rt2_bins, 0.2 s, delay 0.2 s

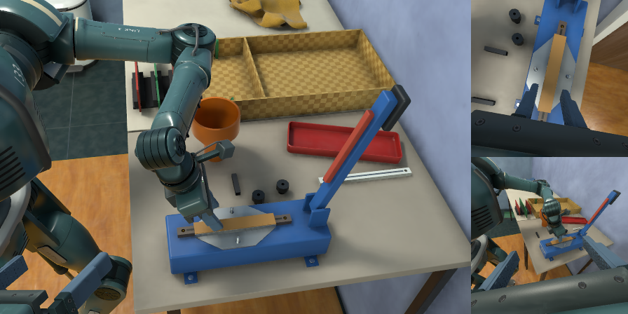R 301 -243 359, 20 90 -39, 93 -5 38, 110. L 437 31 115, 39 12 -91, 31 -95 0, 39. Base. Camera 517 -490 847, -6 67 -74, 99 13 4

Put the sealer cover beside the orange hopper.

0 128 128 128 128 128 128 0 132 128 119 128 129 127 165 128 128 128
